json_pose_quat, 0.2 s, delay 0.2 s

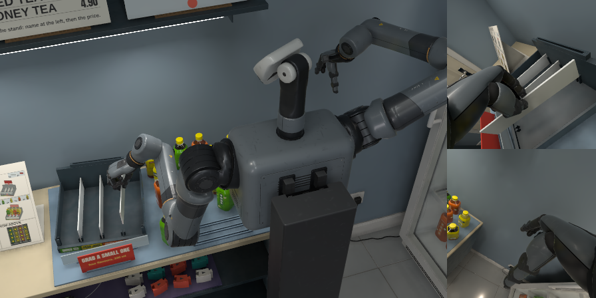R 441 -299 497, 0 0 -100, 100 -1 0, 96, tips 17 -13 122, 29 106 123, 6 107 125, -18 107 121. L 514 424 163, 2 5 -100, -23 -97 -5, 0, tips 17 -39 123, 24 -54 124, 6 -54 124, -13 -42 57. Camera -858 415 1476, 73 -19 -66, -28 -96 -3
{"right": {"position": [0.441, -0.299, 0.497], "rotation": [0.002, 0.709, 0.705, 0.001], "gripper": 0.096, "thumb": [0.017, -0.013, 0.122], "index": [0.029, 0.106, 0.123], "middle": [0.006, 0.107, 0.125], "ring": [-0.018, 0.107, 0.121]}, "left": {"position": [0.514, 0.424, 0.163], "rotation": [0.027, -0.993, 0.114, -0.005], "gripper": 0.000, "thumb": [0.017, -0.039, 0.123], "index": [0.024, -0.054, 0.124], "middle": [0.006, -0.054, 0.124], "ring": [-0.013, -0.042, 0.057]}}

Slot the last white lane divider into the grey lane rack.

{"right": {"position": [0.440, -0.299, 0.497]}, "left": {"position": [0.524, 0.440, 0.141], "rotation": [0.030, -0.996, 0.079, -0.008], "thumb": [0.021, -0.064, 0.111], "index": [0.023, -0.040, 0.118], "middle": [0.006, -0.043, 0.118], "ring": [-0.013, -0.041, 0.058]}}
